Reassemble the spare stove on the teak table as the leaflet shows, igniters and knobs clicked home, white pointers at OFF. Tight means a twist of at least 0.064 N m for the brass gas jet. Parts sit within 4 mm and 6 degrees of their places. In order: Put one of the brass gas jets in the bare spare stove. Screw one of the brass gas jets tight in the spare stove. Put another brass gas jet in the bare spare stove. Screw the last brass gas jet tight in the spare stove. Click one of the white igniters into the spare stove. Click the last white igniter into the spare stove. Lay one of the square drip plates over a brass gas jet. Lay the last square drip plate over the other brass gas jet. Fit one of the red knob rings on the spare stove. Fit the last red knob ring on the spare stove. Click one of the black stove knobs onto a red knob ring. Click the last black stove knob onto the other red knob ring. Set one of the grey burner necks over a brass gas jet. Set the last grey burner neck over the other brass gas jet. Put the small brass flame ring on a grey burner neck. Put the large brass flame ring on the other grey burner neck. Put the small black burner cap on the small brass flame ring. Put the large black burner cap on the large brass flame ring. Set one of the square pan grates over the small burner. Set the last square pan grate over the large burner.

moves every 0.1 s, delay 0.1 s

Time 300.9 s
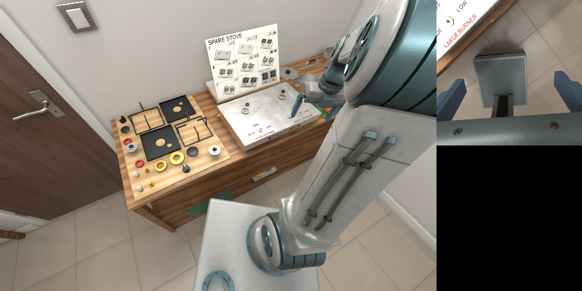C556 R585614358500600500599500484110e548519288 E509556

hold
B500500505
B500500519
B500500539
R498500500 B500500556
B500500566
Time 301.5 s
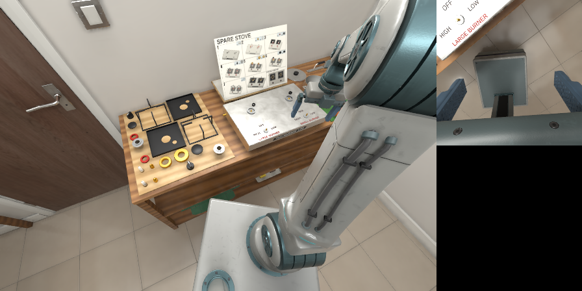C556 R585614358499600500599501484110e548519288 E509556

B500500567
B500500562
B500500550
B500500533
R501500500 B501500515
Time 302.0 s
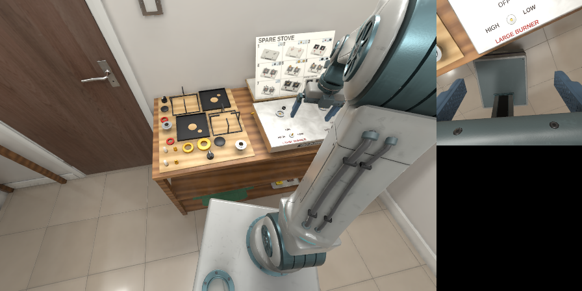C556 R585614358500600500599500484110e548519288 E509556

B506500511
R502500500 B516500523
R500500501 B527501543
B536502559
R498500502 B541502567
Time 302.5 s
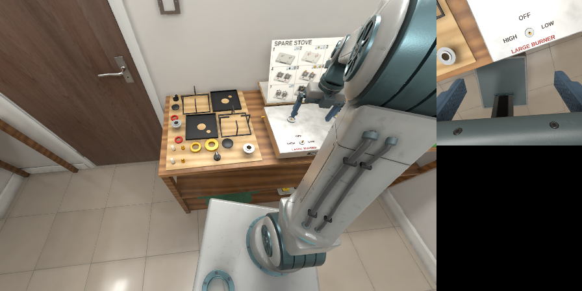C556 R585614358499600500599501484110e548519286 E509556

R499500501 B542503568
B540502565
B534502556
B526501540
B515501524
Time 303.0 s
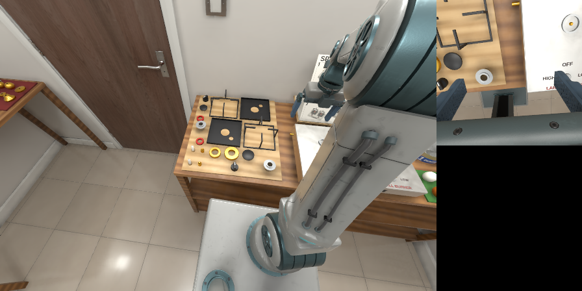C556 R585614358500600500599500484110e548519286 E509556

R501499498
R502499498
hold
hold
hold
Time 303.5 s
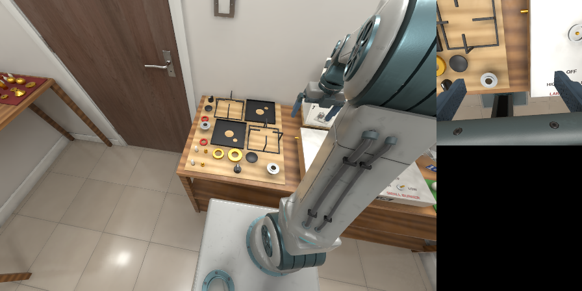C556 R585614358500600500599500484110e547519288 E509556

hold
E499500
E483499
E456496
E428494
E415492
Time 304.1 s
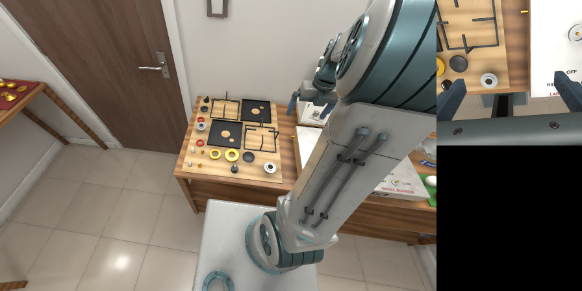C556 R578614363500600500599500490110e544519290 E506556

E426493
hold
hold
hold
hold
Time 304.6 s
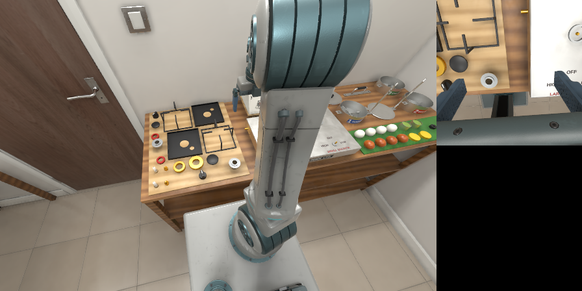C554 R532614380500600500597500522110e524520300 E487554

hold
hold
hold
R486505491500498500460
R471511482500497500460
R460515475500496500460
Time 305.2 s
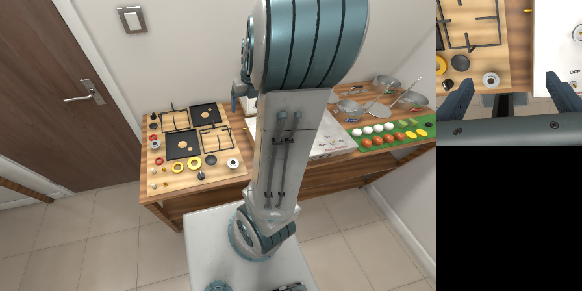C554 R527616377499600500597501525074e523520299 E486554

R457516474500495500460
R456517473500495500477
R456517473500495500500
R455516473500495500500
R456516473500495500500
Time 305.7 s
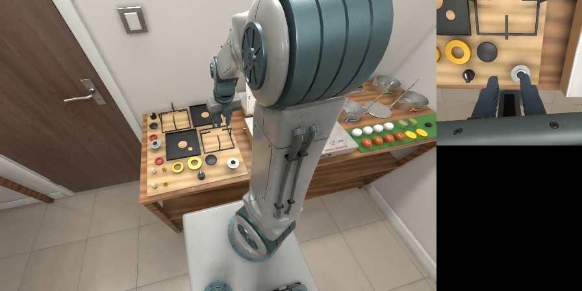C554 R505625364500600500594500533026e522518293 E486554

R456517473500495501500
R456517473500496501500
R456517473500496500500
R456517473500495500500
R456517473500495501500
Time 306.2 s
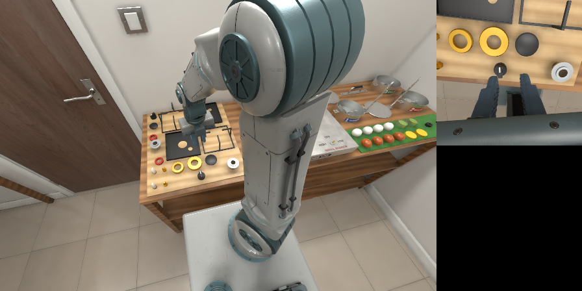C554 R482633350501600500591499541026e517519292 E486554

R456517473500495501500
R456516473500495500500
R456516473499495500500
R456517473499495501500
R457517474500495501500
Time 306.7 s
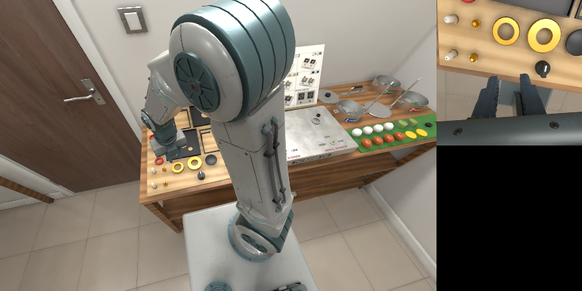C554 R459642336501600500587500549026e506521293 E486554

R462520477500496500500e469511499
R469524481500497500500
R482524489
R493520496500499501500
R500512500
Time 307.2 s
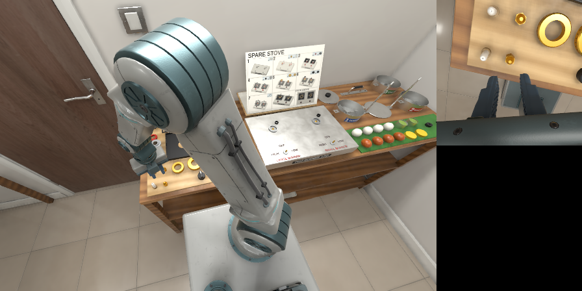C554 R443654326501600500585499553026e491527295 E486554

hold
hold
hold
hold
R501512500500512500500
R502524500500522500500
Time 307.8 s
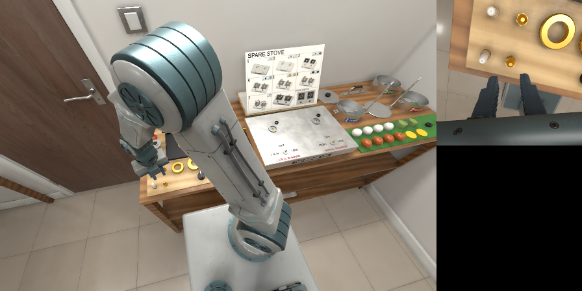C554 R443656327500600500585500553026e489528296 E486554

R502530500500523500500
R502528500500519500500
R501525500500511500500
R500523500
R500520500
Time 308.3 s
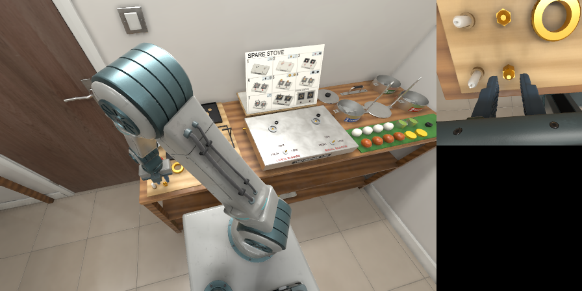C554 R444670326500600500597500523026e479535299 E486554

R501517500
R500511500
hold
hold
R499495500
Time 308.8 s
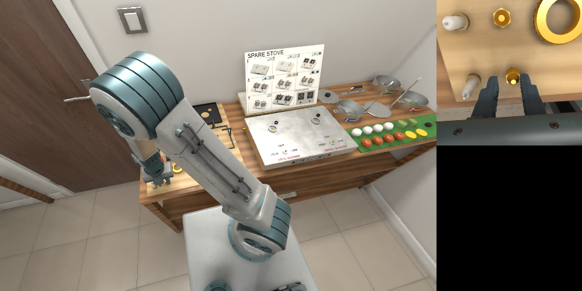C554 R444675327501600500597499523026e475539301 E486554

R499485500
R500479500
R501481500
R500490500
hold
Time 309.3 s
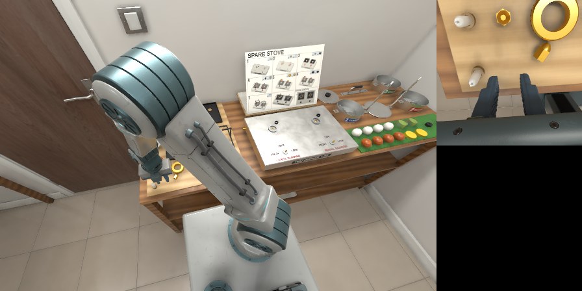C554 R444668326500600500597500524026e480534298 E486554

R500499500
hold
hold
hold
R506501504500509500500
R512501509500519500500
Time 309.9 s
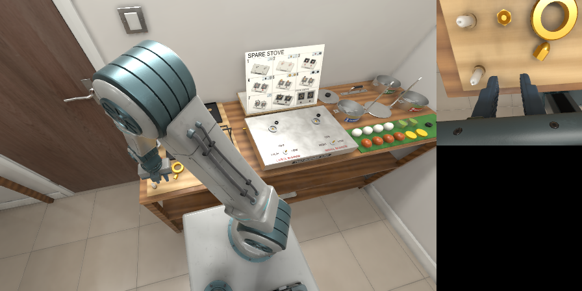C554 R444667326500600500597500524026e480534298 E486554

R516502513500526500500
R517502513500528500500
R516502512500526500500
R514501510500522500500
R510500508500517500500
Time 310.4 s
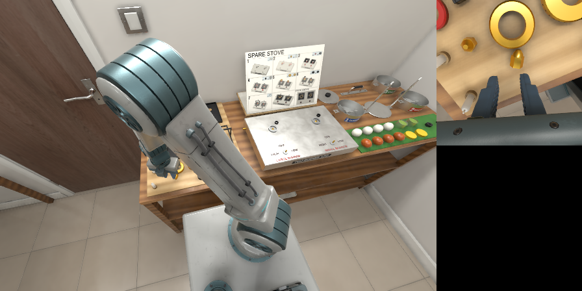C554 R451668332500600500598500482026e481534299 E486554

R507500505500512500500
R504500503
hold
R500500500500500500500
hold
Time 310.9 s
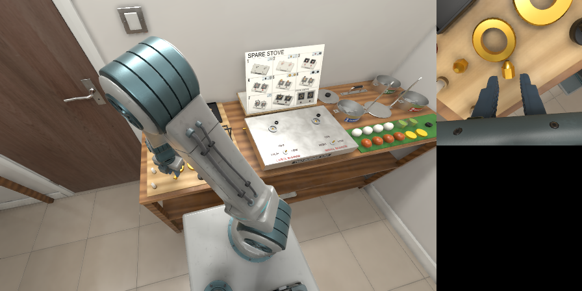C554 R454668335500600500593500464026e481534300 E486554

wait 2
R500502500500489500500
R500504500500477500500
R501505501500471500500
R500505500500470500500
R500508500500477500500
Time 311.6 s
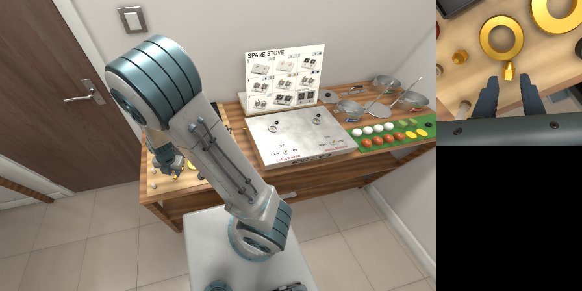C554 R455670335500600500599500489026e482534302 E486554

R500512500500486500500
R500514500500494500500
R500514500500498500500
R500509500
hold
